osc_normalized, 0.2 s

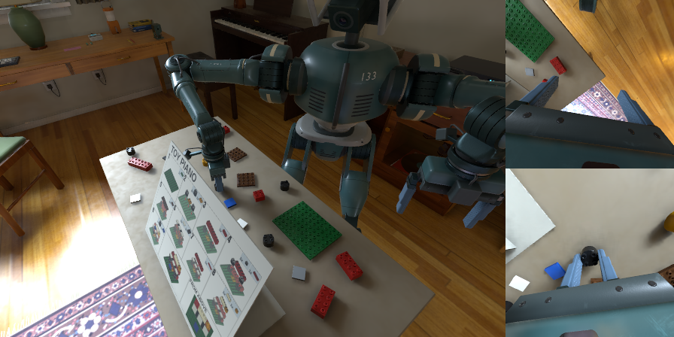R 319 -336 21, 0 0 -100, -83 -55 0, 30. L 444 218 219, 0 0 -100, 0 100 0, 110. Base. Camera 855 -11 633, -70 -26 -66, -32 95 -4

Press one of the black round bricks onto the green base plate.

[0.007, 0.020, 0.077, -0.002, -0.010, 0.077, 0.69, 0.000, 0.000, 0.000, 0.000, 0.000, 0.000, -1.00, 0.000, 0.000, 0.000]
